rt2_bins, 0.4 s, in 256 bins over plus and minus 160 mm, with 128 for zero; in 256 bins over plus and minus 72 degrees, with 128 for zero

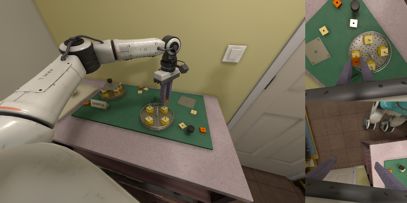R 399 -300 263, 0 0 -100, 0 100 0, 128. L 546 213 97, 0 0 -100, -96 26 0, 24. Base. Head 32 39. Camera 143 45 432, 66 41 -63, 52 -85 0

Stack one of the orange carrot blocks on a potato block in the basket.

0 128 128 128 128 128 128 0 128 127 105 128 128 128 216 128 128 128 128 128
